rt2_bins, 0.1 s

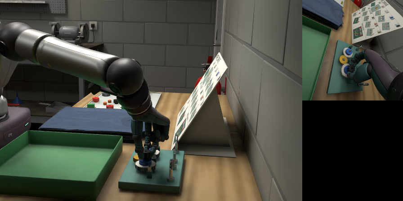R 628 -253 75, 0 0 -100, 39 92 0, 23, tips 15 28 125, 23 66 126, 7 66 126, -10 40 66, -21 39 59. Base. Camera 735 -1097 412, -11 97 -24, 99 12 2

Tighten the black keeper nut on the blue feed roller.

0 128 128 128 129 127 126 241 128 129 128 128 127 128 128 127 128 128 128 128 128 128 128 128 128 128
